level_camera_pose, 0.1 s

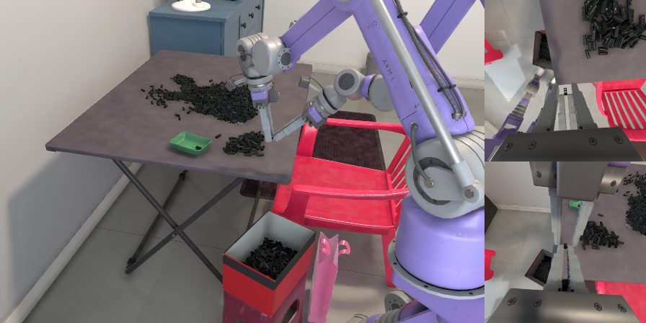R 119 554 1017, -70 70 14, 21 2 98, 7. L 93 555 1024, 22 97 -7, 21 3 98, 25. Camera 1328, 2 53 85, 100 -3 0
R530638504430570514521502598007 L523639506522597493521503598025

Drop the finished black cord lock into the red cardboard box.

R530638504430570514521502598000 L520639507520598494522502598025
